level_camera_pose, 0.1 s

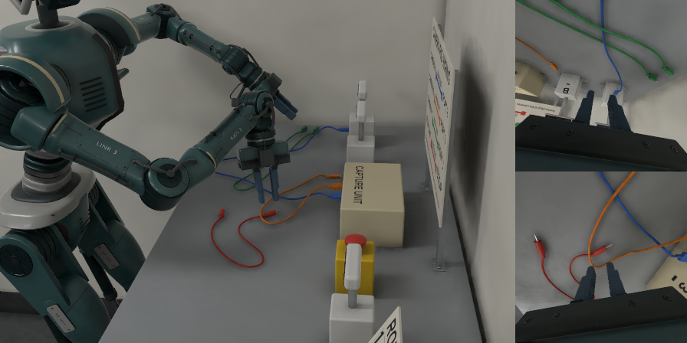R -8 680 1291, 8 97 -25, 97 -3 23, 21. L 64 621 1664, 71 69 -13, 17 0 98, 26. Base. Camera 1587, -2 43 90, 100 5 0
R498670573508597475597497523021 L516655666571569487517500598026 B500500500

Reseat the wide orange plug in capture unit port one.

R498670575503599488600497497021
